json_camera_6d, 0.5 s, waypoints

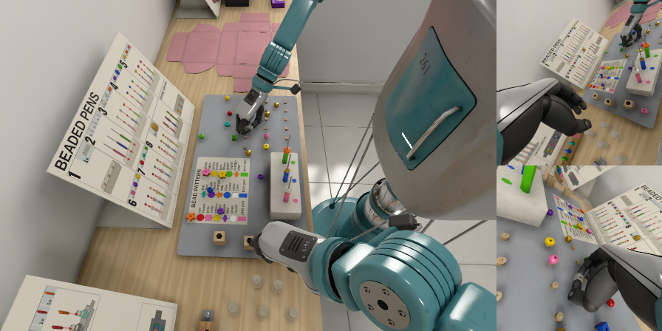R 4 -109 855, -1 56 83, -73 56 -39, 3, tips 18 33 106, 18 58 107, 7 44 71. L 54 149 437, 1 55 84, 85 44 -29, 20, tips 15 -29 125, 24 -64 125, 7 -65 126. Base. Camera 660, -1 -55 -84
{"right": {"position": [0.004, -0.109, 0.855], "rotation": [0.678, 0.612, -0.407, -0.735, 0.557, -0.388], "gripper": 0.003, "thumb": [0.018, 0.033, 0.106], "index": [0.018, 0.058, 0.107], "middle": [0.007, 0.044, 0.071]}, "left": {"position": [0.054, 0.149, 0.437], "rotation": [0.529, -0.713, 0.461, 0.849, 0.440, -0.294], "gripper": 0.020, "thumb": [0.015, -0.029, 0.125], "index": [0.024, -0.064, 0.125], "middle": [0.007, -0.065, 0.126]}, "base": [0.000, 0.000, 0.000]}

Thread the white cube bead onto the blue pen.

{"right": {"position": [0.006, -0.119, 0.825], "rotation": [0.630, 0.646, -0.430, -0.776, 0.528, -0.344], "gripper": 0.001, "thumb": [0.018, 0.034, 0.106], "index": [0.018, 0.057, 0.107], "middle": [0.007, 0.043, 0.071]}, "left": {"position": [0.054, 0.149, 0.437], "rotation": [0.529, -0.713, 0.461, 0.849, 0.440, -0.294], "gripper": 0.020, "thumb": [0.015, -0.029, 0.125], "index": [0.024, -0.065, 0.125], "middle": [0.007, -0.065, 0.126]}, "base": [0.000, 0.000, 0.000]}
